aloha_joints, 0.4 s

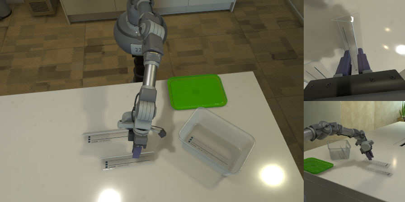R joints -7 81 -37 35 27 45 84, 804 -95 51, 40 -25 -88, 91 2 41, 20. Torso joints 314. Camera 1149 -66 993, -53 6 -84, 12 99 0
[-0.118, 1.414, -0.648, 0.606, 0.477, 0.787, 1.463, 0.21, 0.314]

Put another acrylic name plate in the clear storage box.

[-0.128, 1.368, -0.645, 0.647, 0.476, 0.785, 1.451, 0.00, 0.313]
